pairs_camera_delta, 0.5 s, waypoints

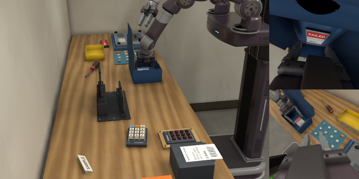R 54 -400 1877, -39 88 -27, -84 -22 50, 34. L 54 -134 1713, -5 44 89, -99 7 -9, 82. Base. Camera 1496, -2 -90 -44

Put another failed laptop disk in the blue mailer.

R: position x=+1 y=+0 z=+0 | L: position x=+12 y=-48 z=-62 rotation rx=-8.2 ry=+4.0 rz=+6.6 | base forward=+0 left=+0 turn_left=+0.0
